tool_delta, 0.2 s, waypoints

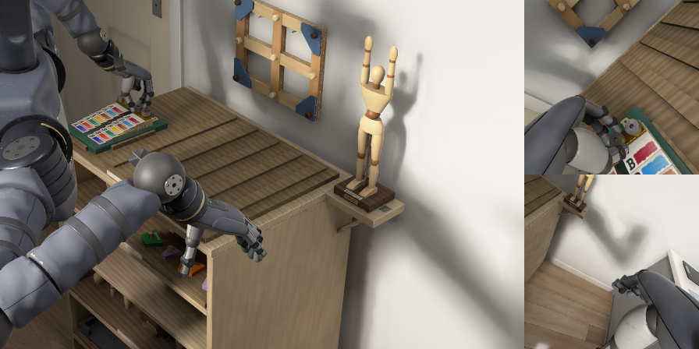R -41 852 1114, 0 100 0, 84 0 55, 96, tips 15 -12 123, 21 106 124, 4 106 125, -13 107 122, -28 104 102. L -280 1034 1986, 0 100 0, -81 0 -59, 11, tips 23 -33 124, 25 -63 126, 4 -55 124, -10 -43 56, -22 -42 50. Base. Camera 1109, 2 53 85, 100 -4 0

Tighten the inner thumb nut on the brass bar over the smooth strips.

R500501500 L502499498500500500505t499502500i499496500m500496500r499501500l500500500
